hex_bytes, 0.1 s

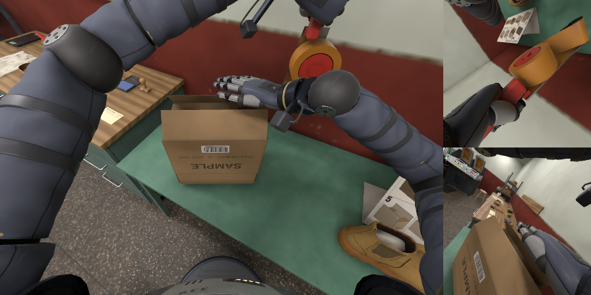R 49 317 357, -29 93 24, -64 -37 67, 30, tips 55 104 74, 27 143 97, 4 153 102, -17 145 98, -40 123 85. L 225 122 497, 41 24 88, -81 -35 47, 0, tips 37 -69 103, 19 -32 84, 5 -31 76, -9 -32 76, -18 -28 73. Base. Head 0 52. Camera 1464, 0 79 62, 100 0 0

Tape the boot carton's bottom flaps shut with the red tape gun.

8628B49087EA78D8D4B03800800800800800800800800800800800800800800800800800800800800800FFF800800800800800800800800800800800800800800800800800800800800
